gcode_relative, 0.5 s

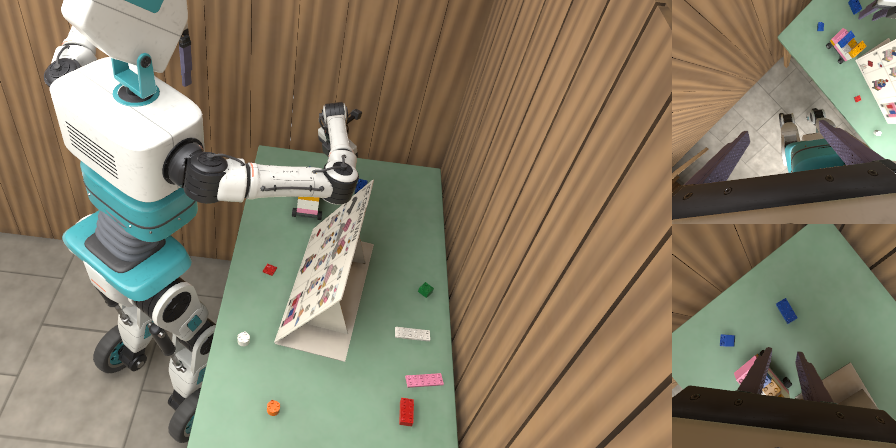R 579 -247 869, 21 -5 -98, -23 -97 0, 44. L 272 137 1195, 0 0 -100, 0 -100 0, 128. Base. Camera -621 -1004 2182, 58 36 -74, 62 -78 11

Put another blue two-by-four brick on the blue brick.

T1 G91 G1 X83.1 Y-17.5 Z-17.1 A-1.5 B-8.8 C30.4 S50.3
